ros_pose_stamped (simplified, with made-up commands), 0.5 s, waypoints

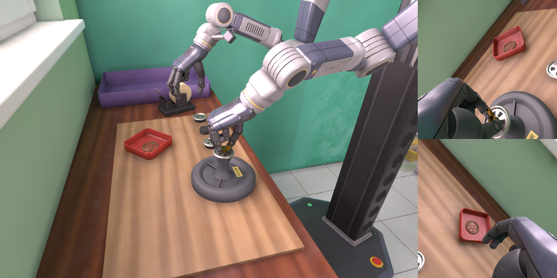R 530 -271 160, 0 0 -100, 100 0 0, 57, tips 15 10 124, 24 83 125, 6 83 125, -10 40 66, -22 40 60. L 557 -16 116, 1 0 -100, -79 61 0, 0, tips 24 -38 124, 16 -59 125, 7 -45 63, -10 -43 56, -22 -42 51. Base. Camera 841 435 477, -40 -74 -54, -88 48 -1
right_pose: {position: {x: 0.5299, y: -0.2705, z: 0.1599}, orientation: {x: 0.707, y: 0.707, z: 0.001, w: 0.001}}
right_gripper: {position: 0.0574}
right_thumb: {thumb_x: 0.0147, thumb_y: 0.0104, thumb_z: 0.1244}
right_index: {index_x: 0.0239, index_y: 0.0827, index_z: 0.1255}
right_middle: {middle_x: 0.0060, middle_y: 0.0829, middle_z: 0.1254}
right_ring: {ring_x: -0.0098, ring_y: 0.0398, ring_z: 0.0658}
right_little: {little_x: -0.0216, little_y: 0.0395, little_z: 0.0597}
left_pose: {position: {x: 0.5570, y: -0.0155, z: 0.1157}, orientation: {x: -0.440, y: 0.898, z: 0.001, w: 0.003}}
left_gripper: {position: 0.0000}
left_thumb: {thumb_x: 0.0241, thumb_y: -0.0381, thumb_z: 0.1240}
left_index: {index_x: 0.0158, index_y: -0.0587, index_z: 0.1248}
left_middle: {middle_x: 0.0068, middle_y: -0.0447, middle_z: 0.0629}
left_ring: {ring_x: -0.0100, ring_y: -0.0431, ring_z: 0.0559}
left_little: {little_x: -0.0220, little_y: -0.0421, little_z: 0.0511}
base: {forward: 0.0000, left: 0.0000, turn_left: 0.000}

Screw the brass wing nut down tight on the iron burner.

right_pose: {position: {x: 0.5299, y: -0.2701, z: 0.1599}, orientation: {x: 0.707, y: 0.707, z: 0.001, w: 0.001}}
right_gripper: {position: 0.0572}
right_thumb: {thumb_x: 0.0146, thumb_y: 0.0105, thumb_z: 0.1244}
right_index: {index_x: 0.0239, index_y: 0.0829, index_z: 0.1255}
right_middle: {middle_x: 0.0060, middle_y: 0.0831, middle_z: 0.1255}
right_ring: {ring_x: -0.0099, ring_y: 0.0405, ring_z: 0.0649}
right_little: {little_x: -0.0218, little_y: 0.0397, little_z: 0.0591}
left_pose: {position: {x: 0.5556, y: -0.0191, z: 0.1251}, orientation: {x: -0.476, y: 0.879, z: 0.000, w: 0.000}}
left_gripper: {position: 0.0088}
left_thumb: {thumb_x: 0.0228, thumb_y: -0.0288, thumb_z: 0.1244}
left_index: {index_x: 0.0155, index_y: -0.0672, index_z: 0.1252}
left_middle: {middle_x: 0.0067, middle_y: -0.0442, middle_z: 0.0643}
left_ring: {ring_x: -0.0100, ring_y: -0.0422, ring_z: 0.0569}
left_little: {little_x: -0.0218, little_y: -0.0417, little_z: 0.0521}
base: {forward: 0.0002, left: 0.0000, turn_left: 0.000}
